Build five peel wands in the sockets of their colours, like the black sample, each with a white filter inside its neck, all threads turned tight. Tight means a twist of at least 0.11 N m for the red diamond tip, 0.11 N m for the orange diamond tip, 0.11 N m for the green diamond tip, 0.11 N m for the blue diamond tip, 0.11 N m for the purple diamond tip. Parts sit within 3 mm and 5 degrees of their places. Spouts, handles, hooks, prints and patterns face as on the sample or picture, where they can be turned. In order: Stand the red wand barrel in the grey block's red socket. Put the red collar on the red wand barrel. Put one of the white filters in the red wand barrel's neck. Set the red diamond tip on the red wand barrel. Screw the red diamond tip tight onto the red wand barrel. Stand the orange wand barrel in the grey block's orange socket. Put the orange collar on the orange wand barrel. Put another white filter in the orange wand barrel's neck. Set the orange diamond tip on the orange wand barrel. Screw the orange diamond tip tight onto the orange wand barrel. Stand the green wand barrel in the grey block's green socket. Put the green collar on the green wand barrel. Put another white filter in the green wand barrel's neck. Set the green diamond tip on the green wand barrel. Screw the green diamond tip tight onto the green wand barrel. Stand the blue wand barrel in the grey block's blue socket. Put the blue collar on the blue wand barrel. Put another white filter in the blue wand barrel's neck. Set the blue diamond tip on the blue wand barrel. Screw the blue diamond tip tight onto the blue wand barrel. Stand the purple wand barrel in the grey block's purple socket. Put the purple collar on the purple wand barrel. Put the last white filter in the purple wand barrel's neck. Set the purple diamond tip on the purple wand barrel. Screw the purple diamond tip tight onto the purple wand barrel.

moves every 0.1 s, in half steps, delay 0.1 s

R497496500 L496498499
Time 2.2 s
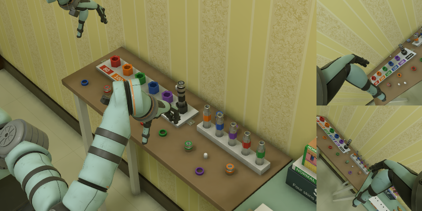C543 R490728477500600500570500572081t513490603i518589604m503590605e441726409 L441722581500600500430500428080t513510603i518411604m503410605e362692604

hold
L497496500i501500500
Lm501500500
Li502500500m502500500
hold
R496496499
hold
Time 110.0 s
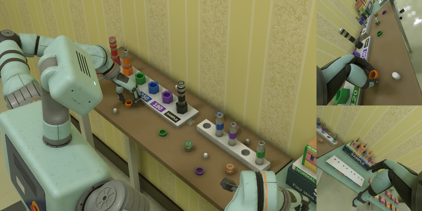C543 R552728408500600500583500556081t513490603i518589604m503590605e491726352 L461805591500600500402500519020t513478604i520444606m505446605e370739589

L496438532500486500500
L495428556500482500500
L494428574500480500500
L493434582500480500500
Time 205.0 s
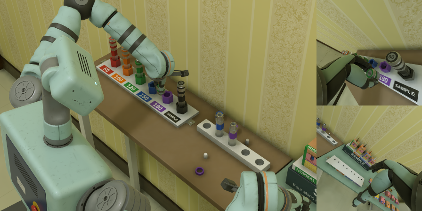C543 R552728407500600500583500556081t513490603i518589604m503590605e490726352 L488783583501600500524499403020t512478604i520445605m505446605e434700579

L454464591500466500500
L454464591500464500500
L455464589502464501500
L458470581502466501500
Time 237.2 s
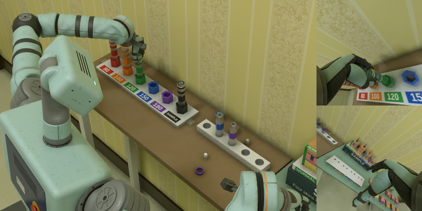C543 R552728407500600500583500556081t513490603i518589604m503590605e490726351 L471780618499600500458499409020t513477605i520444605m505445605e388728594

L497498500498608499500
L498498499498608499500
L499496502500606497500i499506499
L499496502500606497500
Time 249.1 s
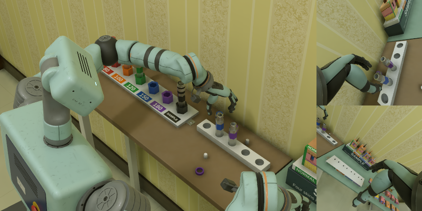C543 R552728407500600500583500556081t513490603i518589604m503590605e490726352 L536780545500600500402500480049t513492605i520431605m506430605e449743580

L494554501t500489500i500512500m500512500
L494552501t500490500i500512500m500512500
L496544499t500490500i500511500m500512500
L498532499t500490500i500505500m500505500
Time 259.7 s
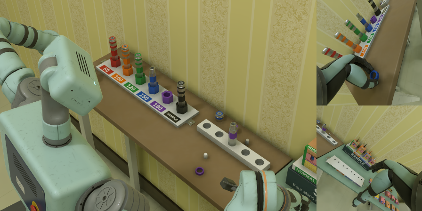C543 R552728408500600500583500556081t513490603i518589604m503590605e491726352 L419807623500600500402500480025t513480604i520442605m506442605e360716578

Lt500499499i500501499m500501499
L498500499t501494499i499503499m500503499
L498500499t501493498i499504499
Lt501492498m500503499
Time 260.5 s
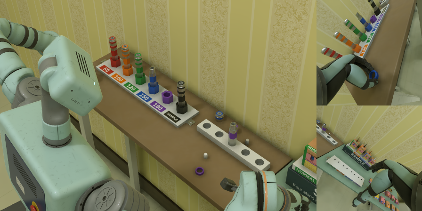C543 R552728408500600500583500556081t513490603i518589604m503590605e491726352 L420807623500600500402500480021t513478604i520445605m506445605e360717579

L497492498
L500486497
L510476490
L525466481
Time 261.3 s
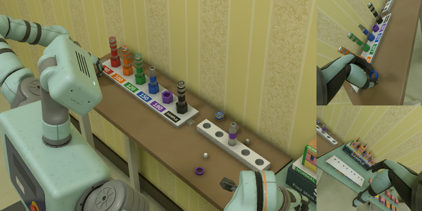C543 R552728408500600500583500556081t513490603i518589604m503590605e491726352 L431796615499600501402500481020t513478604i520444605m505445605e358714576

L581446456
L581448459498500499500
L585450464
L590452468
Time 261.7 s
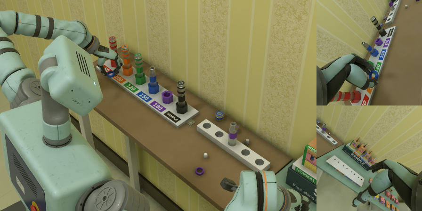C543 R552728408500600500583500556081t513490603i518589604m503590605e491726352 L447786607499600501402499481020t513478604i520444605m505445605e362713579

L592456475
L593460483
L589468495e572518537
L581478506e573512530
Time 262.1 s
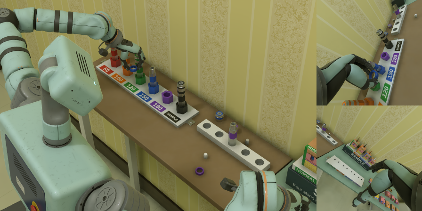C543 R552728408500600500583500556081t513490603i518589604m503590605e491726352 L470776602499600500402499481020t513478604i520444605m505445605e374718587

L562488512
L540498513
L520504510
L507506508
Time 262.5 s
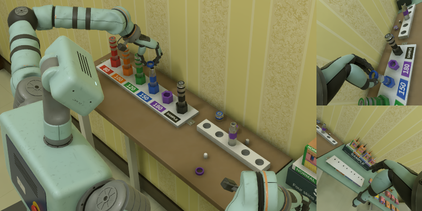C543 R552728408500600500583500556081t513490603i518589604m503590605e491726352 L482775604499600500402499481020t513478604i520444605m505445605e386721592

L502502504
Lt499493499i499505499m501503499
L498498499
hold
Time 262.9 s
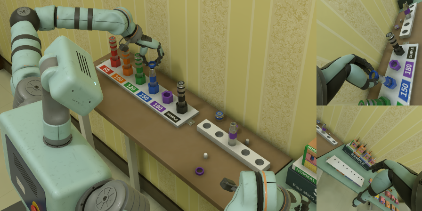C543 R552728408500600500583500556081t513490603i518589604m503590605e490726352 L483776605500600500402500481021t512478604i520445605m505445605e388722593

hold
hold
L496506499t502493498i500503499m500502499
L496514499t502495499m500501500
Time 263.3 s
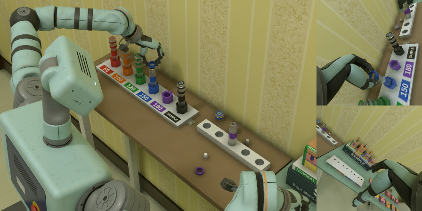C543 R552728408500600500583500556081t513490603i518589604m503590605e491726352 L483776605500600500402500481021t511479604i520445605m506445605e388722592

L497516500
L497516500
L498518499
L498518499
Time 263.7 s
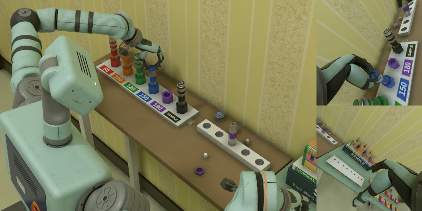C543 R552728408500600500583500556081t513490603i518589604m503590605e491726352 L483780605500600500402500481021t512479604i520444605m506445605e388723593

L498512499
L497506500t501494499m499503499
L498502499
hold
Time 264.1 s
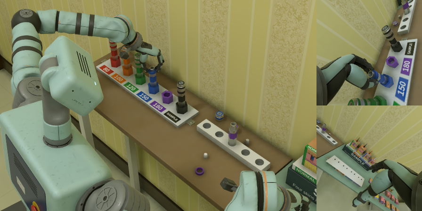C543 R552728408500600500583500556081t513490603i518589604m503590605e491726352 L483783605500600500402500481021t512479604i520445605m505445605e389724593

hold
Lt501493498i499504499
Lt501494499i499503500
L497498500500498500500t500498500i500501500m500501500
L497498500500496500500t500501500i500499500m500499500
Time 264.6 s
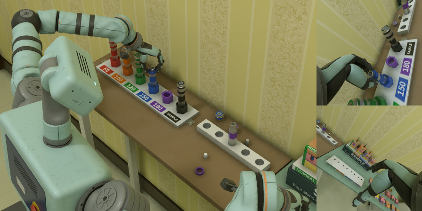C543 R552728407500600500583500556081t513490603i518589604m503590605e491726352 L483783605500600500402500481021t512479604i520445605m505446605e389724593

Lt500501500m500498500
Lt500502500i500498500m500498500
Lt500503500i500497500m500497500
L498496499t500506500i500494500m500493500
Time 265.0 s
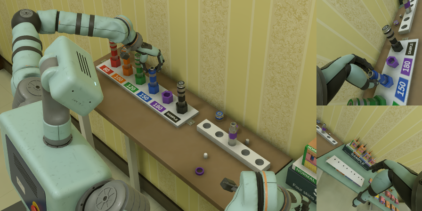C543 R552728408500600500583500556081t513490603i518589604m503590605e491726352 L483783605500600500402500479025t512481604i520443605m505444605e389724593

L498490499500502500500i500494500m500492500
L497482498500504500500i500495500
L499472494
L504462488
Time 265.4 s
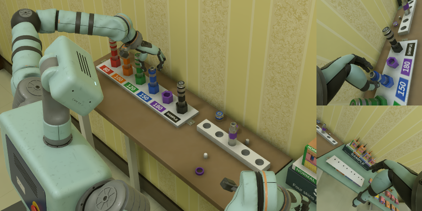C543 R552728408500600500583500556081t513490603i518589604m503590605e491726352 L483781605500600500402500481037t512486604i520436605m505436605e388723593

L515458466500498500500
L526458442500496500500
L539464422500496500500
L545472411500496500500
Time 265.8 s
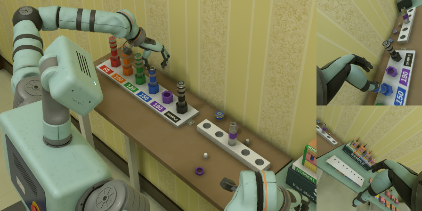C543 R552728408500600500583500556081t513490603i518589604m503590605e491726352 L487773596500600500402500479038t512486604i520436605m505435605e390721593

L546480407500496500500
L545484404e569492502
L545488404498498499500e575488497
L545490404498496499500
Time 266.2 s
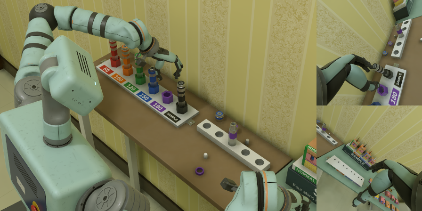C543 R552728408500600500583500556081t513490603i518589604m503590605e490726352 L498769575499600500403499476038t512486604i520436605m505435605e403720594

L545496404500496500500
L547498405501496498500
L547504405
L544510405498498499500
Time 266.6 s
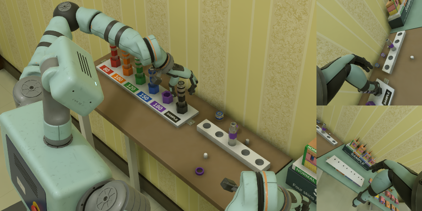C543 R552728407500600500583500556081t513490603i518589604m503590605e491726352 L509769554500600501404500473038t512486604i520436605m505435605e422718591

L542520409498496499500
L541532413
L536548422498498499500
L529564439498496499500
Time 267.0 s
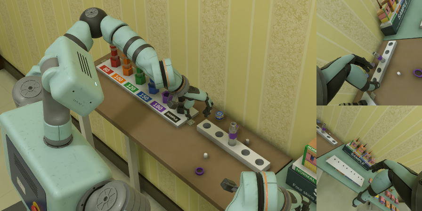C543 R552728407500600500583500556081t513490603i518589604m503590605e491726352 L519775534500600501404500471038t512486604i520436605m505435605e443719582

L517576461
L507582478501496498500
L502568491
L500548497498498499500
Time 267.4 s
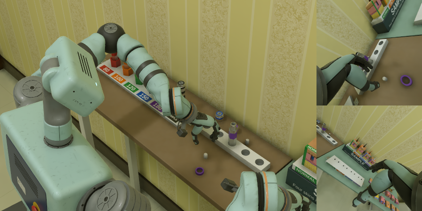C543 R552728407500600500583500556081t513490603i518589604m503590605e491726352 L522792526500600501405500468038t512486604i520436605m505435605e454728576

L497530500
L496520499
hold
L497500500
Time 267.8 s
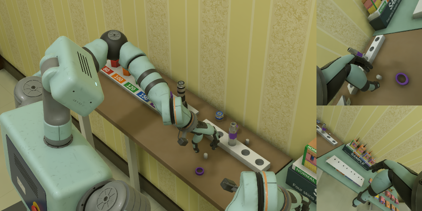C543 R552728407500600500583500556081t513490603i518589604m503590605e491726352 L523799526500600500405500468038t512486604i520436605m505435605e455734575

hold
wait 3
L496496502
hold
hold
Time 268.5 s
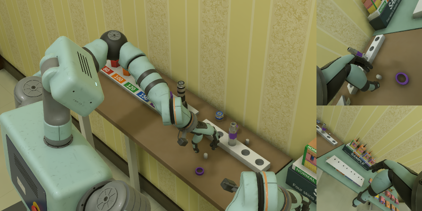C543 R552728407500600500583500556081t513490603i518589604m503590605e491726352 L522799526500600500405500468038t512486604i520436605m505435605e455735575

L497498500
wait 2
L497508500t501494500i500506500m500506500
L500518500t501488500i500511500m500511500
L500522500t500488500i500512500m500512500
L498522499t500489500m500511500
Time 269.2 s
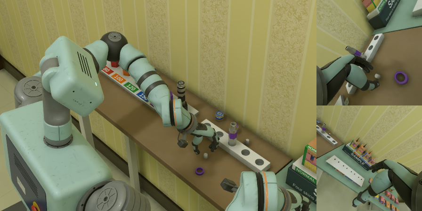C543 R552728407500600500583500556081t513490603i518589604m503590605e491726352 L523801526500600500405500468029t513482604i520440605m505440605e456736575

L497518500t500497499i499502499m500502499
L497510500t500501500i500502500m500502500
L497504500t500499500i500501500
Lt500497500i500502500m500503500
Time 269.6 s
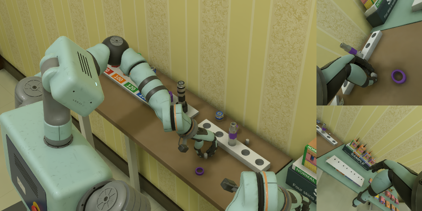C543 R552728407500600500583500556081t513490603i518589604m503590605e491726352 L523806526500600500405500468013t513473604i520448605m505448605e456740575

Lt500499500m500502500
Lt500499500
Lt500496499i500503499m500502499
Lt500499500i500499500m500501500
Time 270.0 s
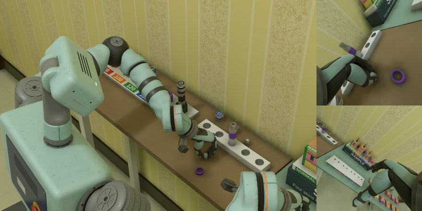C543 R552728407500600500583500556081t513490603i518589604m503590605e491726352 L523806526500600500405500468010t513472604i520449605m505450605e456740575

Lt500496499i500501500m500502499
hold
Lt500498500
hold
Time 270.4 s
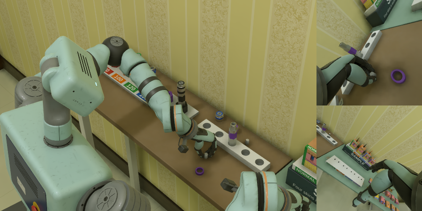C543 R552728407500600500583500556081t513490603i518589604m503590605e491726352 L523806526500600500405500468007t513470604i520449605m505452605e456740575

L497496500i499502500
L497490500t501497499i499503499m500502500
L496484502
L486478512
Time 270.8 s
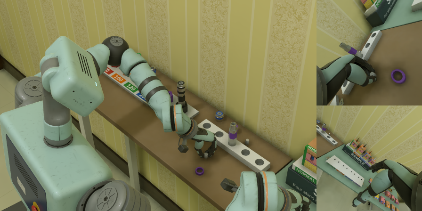C543 R552728407500600500583500556081t513490603i518589604m503590605e491726352 L523805526500600500405500468006t513470604i520450605m505452604e456739575

L475472526t500497499i500502500m500501500
L462466544e457468533
L447462560
L440460570t500498500
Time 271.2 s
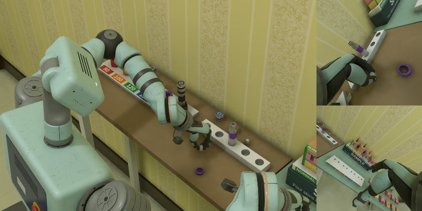C543 R552728407500600500583500556081t513490603i518589604m503590605e490726352 L518800531500600500405500468006t513470604i520450605m505453605e450735580

L436460574t500499500i500501499
L436460577m501500500
L438460578t500499500
L441460578m500499500
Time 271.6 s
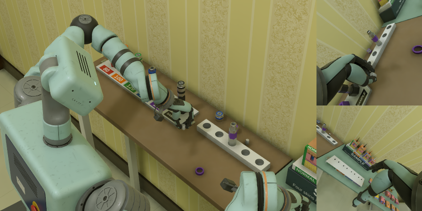C543 R552728407500600500583500556081t513490603i518589604m503590605e490726351 L505792547501600500405500468006t512471604i520450605m505453605e430728590

L441462581
L443462582t501499500
L446462584t501500500i500500501
L450464585
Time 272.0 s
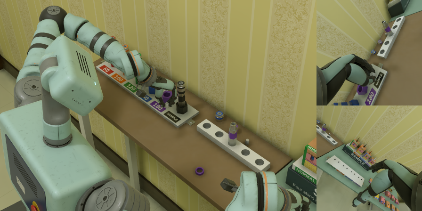C543 R552728407500600500583500556081t513490603i518589604m503590605e490726351 L493784565500600500405500468007t512471605i520450605m505452605e407722594

L453466588
L458468591i500501499
L467468593
L481474588
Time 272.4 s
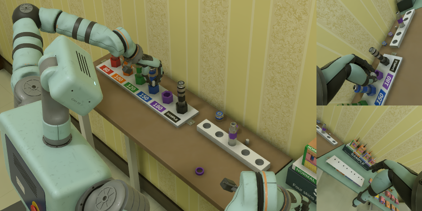C543 R552728407500600500583500556081t513490603i518589604m503590605e490726351 L483777585500600500405500468008t513471605i520450606m505452605e389718592

L493482582
L503492562e507496500
L507500540
L509504522
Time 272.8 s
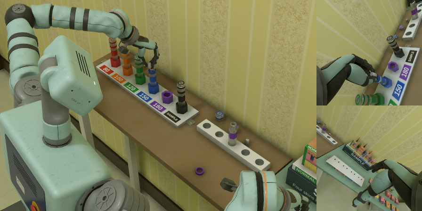C543 R552728408500600500583500556081t513490603i518589604m503590605e491726352 L481773602500600499405500468008t513471605i520450605m505452605e386717591

L506504509
L502502504
hold
hold
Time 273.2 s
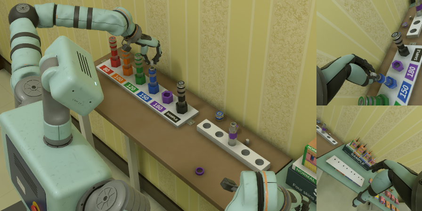C543 R552728408500600500583500556081t513490603i518589604m503590605e491726352 L483774605500600500405500468008t513471605i520450605m505452605e388718592

hold
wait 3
L498498496
hold
hold
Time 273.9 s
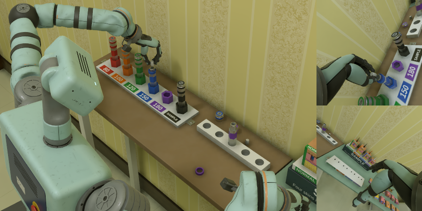C543 R552728408500600500583500556081t513490603i518589604m503590605e491726352 L483775605500600500405500468008t513471605i520450605m505452605e388718592

hold
L497504500
L494510501
L496512499
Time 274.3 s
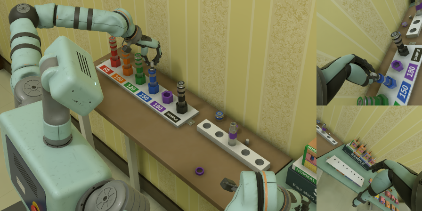C543 R552728407500600500583500556081t513490603i518589604m503590605e491726352 L483775605500600500405500468008t513471605i520450605m505452605e388718592

L497512500
L498510499
L498506499
L498502499
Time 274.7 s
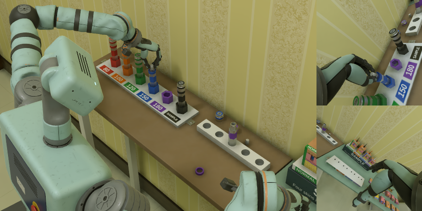C543 R552728408500600500583500556081t513490603i518589604m503590605e491726352 L483779605500600500405500468008t513471605i520450605m505452605e388719592

hold
Lt500499499
hold
hold
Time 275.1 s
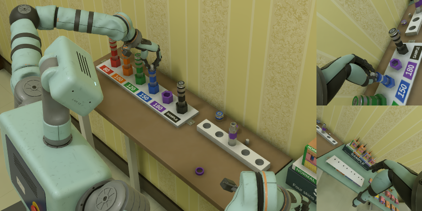C543 R552728407500600500583500556081t513490603i518589604m503590605e491726352 L483779605500600500405500468007t513471604i520450605m505452605e389719592

L497498500500498500500t500500501
L497498500500496500500t500501501i500499500
Lt500502500i500498500m500498500
Lt500502500i500497500m500497500
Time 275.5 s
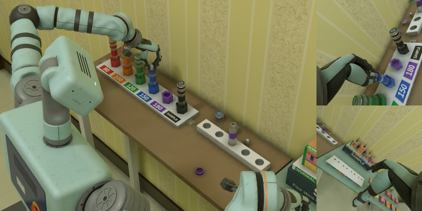C543 R552728407500600500583500556081t513490603i518589604m503590605e491726352 L483779605500600500406500467008t513472605i520450605m505452605e389719592

Lt500503500i500497500m500496500
Lt500506500i500494500m500492500
L498492499501502498500t500511500i500489500m500485501
L498486499t500515500i500485501m500481501
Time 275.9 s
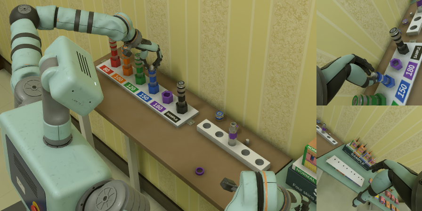C543 R552728408500600500583500556081t513490603i518589604m503590605e491726352 L483779605500600500406500466018t513476605i520445605m505446604e389719592

L498478499500502500500t500516500i500484501m500484501
L498470499i500490500
L498454499500492500500m500496500
L498440499498482499500
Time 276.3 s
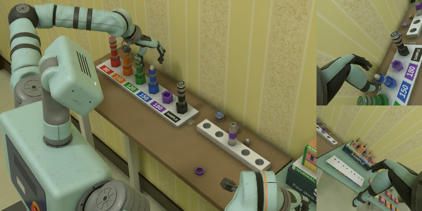C543 R552728408500600500583500556081t513490603i518589604m503590605e491726352 L483774605500600500406500467051t513492605i520429606m505429606e388718592

L502436494498474499500
L507442488498468499500
L515458476498464499500
L524474465498464499500
